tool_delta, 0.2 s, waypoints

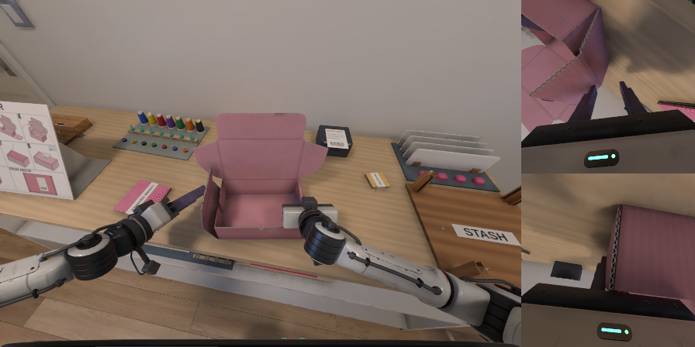R 120 511 347, 0 59 80, -100 1 0, 9. L -189 462 320, 42 42 80, -70 71 -1, 55. Base. Head 0 49. Camera 540, 0 75 66, 100 0 0

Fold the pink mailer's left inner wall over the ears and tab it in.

R501500500502499501491 L510458530501500499500 B500500501 E499500
